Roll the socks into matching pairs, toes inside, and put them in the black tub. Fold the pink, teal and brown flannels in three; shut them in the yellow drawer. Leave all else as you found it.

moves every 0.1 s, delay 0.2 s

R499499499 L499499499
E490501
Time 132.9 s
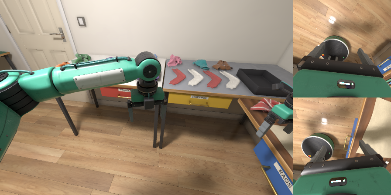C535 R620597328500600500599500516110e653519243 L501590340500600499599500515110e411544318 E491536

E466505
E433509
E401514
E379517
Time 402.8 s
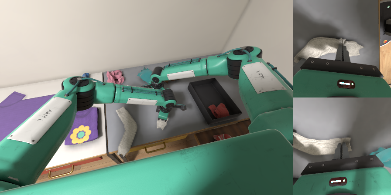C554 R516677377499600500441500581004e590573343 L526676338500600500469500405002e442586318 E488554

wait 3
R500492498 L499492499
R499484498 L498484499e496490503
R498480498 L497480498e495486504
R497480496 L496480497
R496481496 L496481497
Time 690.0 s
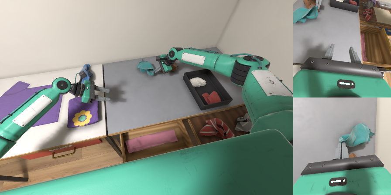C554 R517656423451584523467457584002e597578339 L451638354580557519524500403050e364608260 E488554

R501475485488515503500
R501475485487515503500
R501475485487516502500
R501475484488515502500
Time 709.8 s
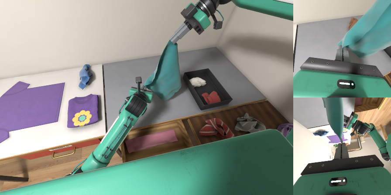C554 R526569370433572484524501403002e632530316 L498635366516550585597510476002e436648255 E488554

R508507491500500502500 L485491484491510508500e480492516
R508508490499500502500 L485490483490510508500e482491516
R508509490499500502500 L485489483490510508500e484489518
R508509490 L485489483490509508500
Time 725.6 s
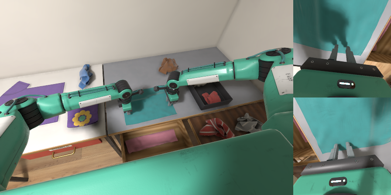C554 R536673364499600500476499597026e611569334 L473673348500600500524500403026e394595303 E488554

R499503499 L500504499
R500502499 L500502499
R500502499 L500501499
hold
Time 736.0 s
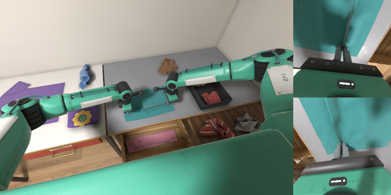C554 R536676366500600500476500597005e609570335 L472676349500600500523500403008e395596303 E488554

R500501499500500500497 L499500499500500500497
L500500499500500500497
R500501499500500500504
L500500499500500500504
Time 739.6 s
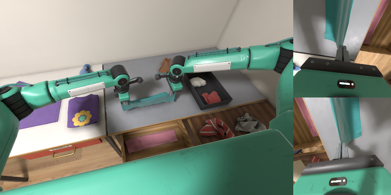C554 R537650365500600500476500597002e617558332 L472650349500600500524500403002e390584305 E488554

hold
hold
hold
hold
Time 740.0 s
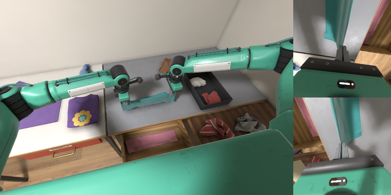C554 R537650365500600500476500597002e617558332 L472650349500600500524500403002e390584305 E488554

hold
hold
hold
hold
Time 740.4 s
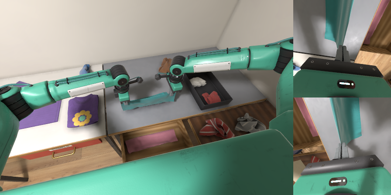C554 R537650365500600500476500597002e617558332 L472650349500600500524500403002e390584305 E488554

hold
hold
hold
hold
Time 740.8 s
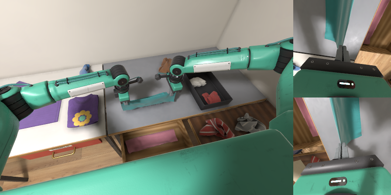C554 R537650365500600500476500597002e617558332 L472650349500600500524500403002e390584305 E488554

hold
hold
hold
hold
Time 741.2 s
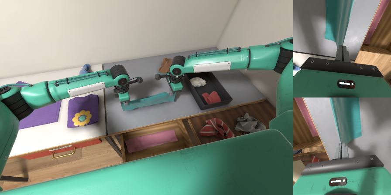C554 R537650365500600500476500597002e617558332 L472650349500600500524500403002e390584305 E488554

R500498496 L499498497
R501494488499500500500 L501495488499500499500
R503491479498500499500 L503492479498500499500
R505490473498500499500 L504491474497500499500
R505492472497500499500 L504492472497500499500
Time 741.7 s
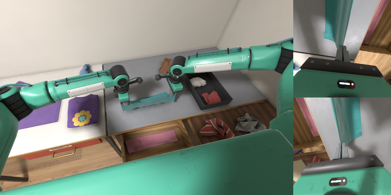C554 R537649363500600500476500597002e618557331 L472649347500600499524499403002e390584305 E488554

R505494472497500499500 L505494471497500499500
R505495471497500499500e507496495 L505496471497500500500
R505497470497500499500 L504498471497500500500
R505498470497500499500 L505499470497500499500
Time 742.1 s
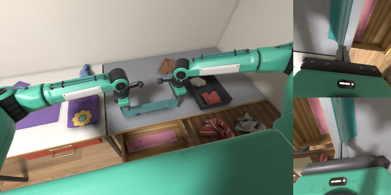C554 R539646352501600496476504597002e622557328 L474646336502600496524495403002e387585303 E488554

R505500468496500499500 L505500468496500499500e498503497
R506502466495500499500 L505501466495500499500
R506504464494500499500 L506504464495500499500
R506506463494500499500 L507506462495500498500
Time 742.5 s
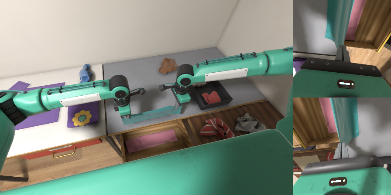C554 R542645339502600492476509597002e626556326 L477646323502600491524491403002e386586302 E488554

R507507462495500498500 L507507463494500498500
R507508463495500498500e503505497 L506508464494500499500
R506508466495500499500e502503498 L506509466495501499500
R506508469495500499500e501505498 L506509468495500499500
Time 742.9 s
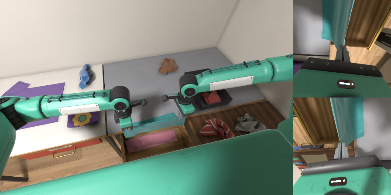C554 R545648323504599484477517596002e629559323 L480648308505598483523483404002e386591300 E488554

R506509472495500499500e502508497 L506509472495500499500
R505509474496500499500 L506509474496500499500
R505510476497500499500 L505510476497500499500
R505511478497500499500 L504511477497500499500
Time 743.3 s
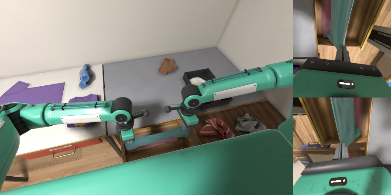C554 R548652310505597477477524594002e630561322 L482652295506597476523475406002e387597298 E488554

R504512479496500499500 L504512479496500499500
R504512481496500499500 L504513481496500499500
R504513482497500499500 L504513483497500499500
R503513485497500499500 L503512485497500499500
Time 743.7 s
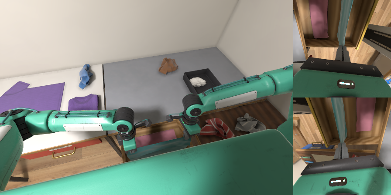C554 R550657301507596472477529593002e630565321 L485657285507595471523470407002e388602295 E488554

R501508490 L501508490498500499500
hold
hold
hold
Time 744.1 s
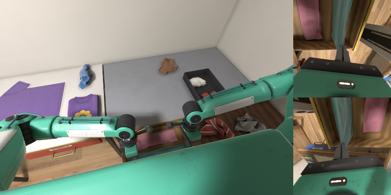C554 R551662295508594468478533592002e630569320 L486662279508594467522466409002e389606293 E488554

hold
hold
hold
hold
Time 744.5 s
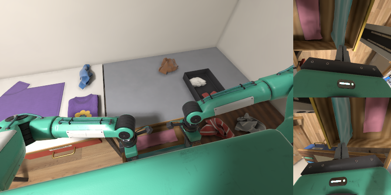C554 R551662295508594468478533592002e630569320 L486662279508594467522466409002e389606293 E488554

hold
hold
hold
hold
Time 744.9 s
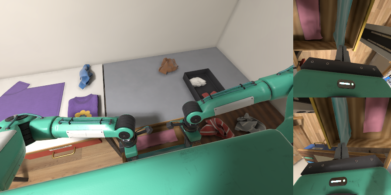C554 R551662295508594468478533592002e630569320 L486662279508594467522466409002e389606293 E488554

hold
R501501494 L501502494
R502503490 L502504489
R502505490 L502504489
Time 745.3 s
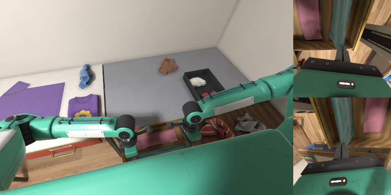C554 R551662295508594468478533592002e630569320 L486662279508594467522466409002e389606293 E488554

R501505494 L501504494
R499505500501500500500 L499506501501500500500
R498506505502500500500 L498506506502500500500
R497506509502500500500 L497506509502500501500
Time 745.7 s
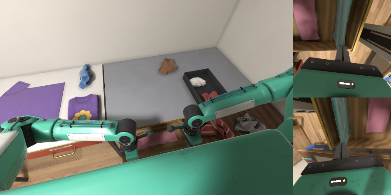C554 R552664292508594468478533592002e630570320 L487664276508594467522466409002e390608292 E488554

R496506512502500501500 L496506511502500501500
R496506514504500501500e495498505 L496507513504500501500
R496506514506500501500 L496507514505500501500
R496506513506500501500 L496507514506500501500
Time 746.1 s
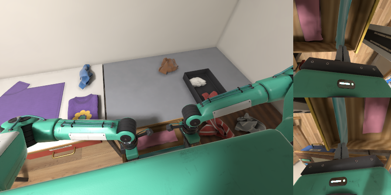C554 R551667295507595470478531592002e629571321 L486667279507595469522468408002e390608292 E488554

R496507513506500501500 L496507513506500501500
R496508513506500501500 L496508512506500501500
R496509512505500502500 L496509512506500501500
R497510510505500502500 L496510511506500501500
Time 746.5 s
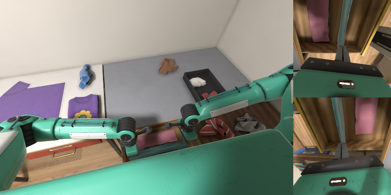C554 R550670301506597477477524594002e628572322 L485670285506597476523476406002e389607292 E488554

R497511510506500501500 L497511509505500502500e501499502
R497512509506500501500 L497512508505500502500e502499503
R497512509506500501500 L497512509506500501500
R498511508505500501500 L497511508505500501500
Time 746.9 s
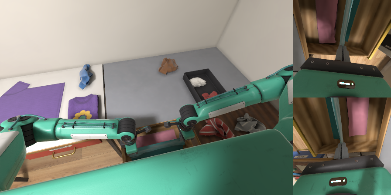C554 R548675307503599486477515596002e626574322 L483675291504599485523485404002e390607292 E488554

R498510507505500501500 L498510507505500501500
R498510507505500501500 L498510507505500501500
R497510507505500501500 L498511507505500501500
R497510506505500501500 L498511507505500501500
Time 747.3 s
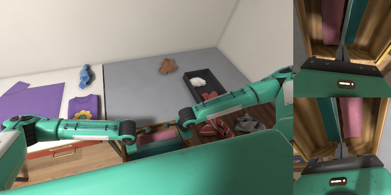C554 R547680311502600493476507597002e625577322 L482680295502600492523492403002e390608292 E488554

R498509505505500501500 L498509505505500501500
R499505503 L498505502
L499501500
hold
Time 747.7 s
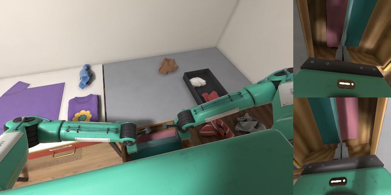C554 R547685313500600499476501597002e624580322 L482685298500600499523499403002e391609292 E488554

hold
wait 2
R500499500
hold
hold
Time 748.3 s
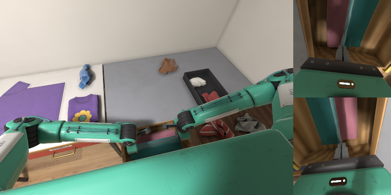C554 R546685314500600501476499597002e624580322 L481686298500600500523500403002e391609292 E488554

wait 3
R500500500 L499500500
R499502502502500501500 L499503503502500500500
R498504504503500501500 L498505507503500501500
R499504503504500501500 L498505506503500501500
R499503501504500501500 L498503503504500501500
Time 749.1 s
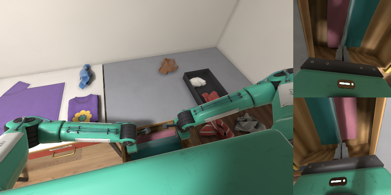C554 R547686315500600502476498597002e624580322 L481686299500600501523501403002e391610292 E488554

R500502497 L500502497
R501500493503500500500 L501500493503500500500
R502500489503500500500 L502500490503500500500
R503500487503500501500e502502497 L502500488503500501500
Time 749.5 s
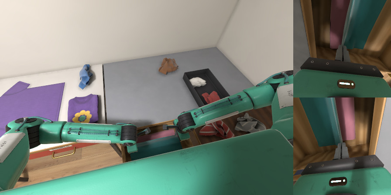C554 R546688316498600506476494597002e625582321 L481688301499600506523506403002e392610291 E488554

R503500485503500501500e503503496 L502500487503500501500
R503500485503500501500 L502500485503500501500
R503501484503500500500 L503501484503500501500
R504502483504500500500 L503502484504499501500
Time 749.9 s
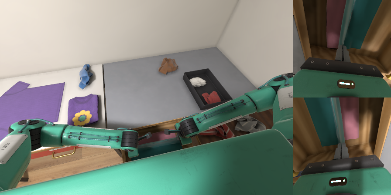C554 R547688311497599510477489597002e626583319 L482688296498599510523510403002e393612290 E488554

R504503484504500501500 L503503485504500501500
R503505485504500501500 L503505486504500501500
R503506486505500501500 L503506487505500501500
R502507487505500501500 L502508488505500501500e507507497
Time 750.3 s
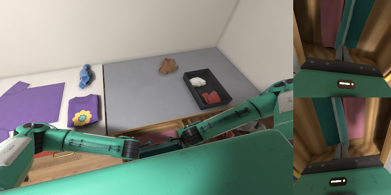C554 R549689304496599515477484596002e628586316 L483689290497599515523515404002e395616288 E488554

R502509488505500501500 L502509488505500501500
R502510489505500501500 L502509489504500501500
R502510491505500501500 L502510491504500501500
R502509492504500501500 L501510492505500501500
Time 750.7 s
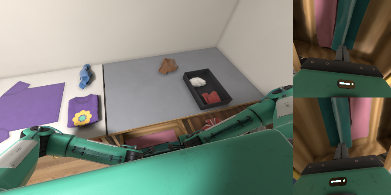C554 R550692299495598521477478595002e629591313 L485692286495598521523521405002e398620287 E488554

R501509494504500501500 L500509493504500501500
R500508495 L500508495503500501500
R500507496502500500500 L500507496502500501500
R500506497503500500500e501507494 L500507497502500500500
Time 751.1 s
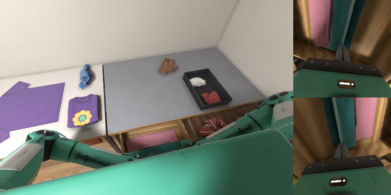C554 R551697296493596528477471593002e629596310 L485697282494596528522528407002e400624284 E488554

R500506498503500501500e503508491 L500506497503500500500
R500506498502500501500e503507491 L500505497
Re502504495 L500503498
R500500499 L500501499501500500500
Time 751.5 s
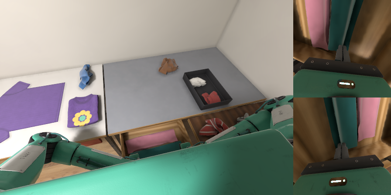C554 R551700295493595531478468592002e629599307 L486700281493595530522531408002e402626283 E488554

hold
hold
R500499497497500499510 L499499498497500499510
R501499496494500498518 L500499496493500499518
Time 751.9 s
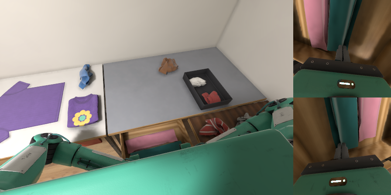C554 R551701295492594532478467592002e630600306 L486701280493594532522533408002e402626282 E488554

R500498496493500498500 L500498495492500498500
R500498495492500498503 L501498495492500498503
R501497493492500498500 L501497493492500498500e496494503
R501495493492500498503 L501496492492500498503
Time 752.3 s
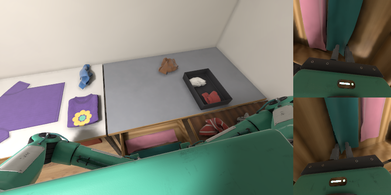C554 R552701294494597525477474594020e629599307 L486701279494597524523525406020e401625283 E488554

R501494493492500498500 L501494493492500498500
R501492494492500498500 L500492495492500498500
R500489497492500498500 L500489497493500498500
R499486498492500498500 L500486499493500498500
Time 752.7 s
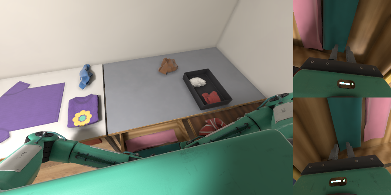C554 R552700291497599513477486596026e629596309 L487700276497599513523513404026e399624283 E488554

R499482499493500498500 L500482500492500498500
R499478500493500498500 L499478500492500498500
R499474501492500498500e502481509 L498474501493500498500
R498473502493500498500e502481509 L498474502493500498500
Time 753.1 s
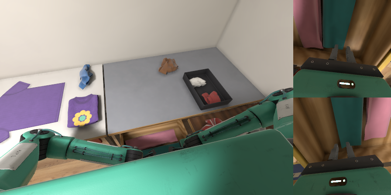C554 R553694290499600502476498597026e630592311 L487694276500600501524501403026e397621285 E488554

R499482501496500499500e501488505 L499483501
hold
R500499498 L500499499
hold
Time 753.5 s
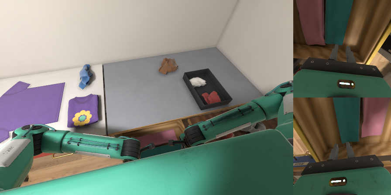C554 R552684291502600493477507597026e631585314 L487684277502600492523492403026e394616287 E488554

R499499499
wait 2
R498500500 L499500500
hold
R499499499
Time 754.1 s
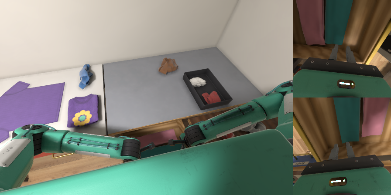C554 R552684291502600493477508597026e631584314 L487684277502600492523492403026e394616287 E488554

hold
hold
R498488507 L497488507
R496476515 L495477516e494483511
